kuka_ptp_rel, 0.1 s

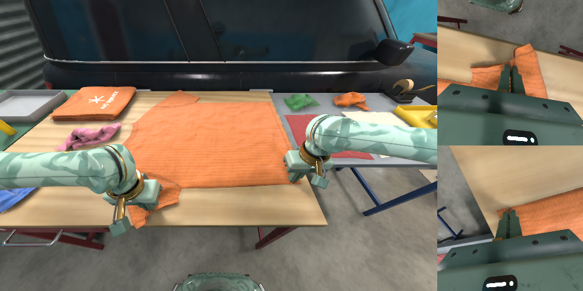R joints 100 59 -100 123 109 -95 94, 434 -249 815, 0 0 -100, 1 100 0, 3. L joints 89 57 -93 142 106 -105 119, 344 201 816, 0 0 -100, 0 100 0, 4. Torso joints 220. Base. Head 0 49. Camera 197 0 1250, 66 0 -75, 0 -100 0

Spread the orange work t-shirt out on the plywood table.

R: PTP_REL {A1 1.03, A2 -0.35, A3 0.22, A4 -0.71, A5 2.12, A6 -1.12, A7 -0.10}
R: GRIP(0.0)
L: PTP_REL {A1 2.63, A2 -0.16, A3 0.67, A4 -0.29, A5 3.41, A6 -1.05, A7 0.25}
L: GRIP(5.9)
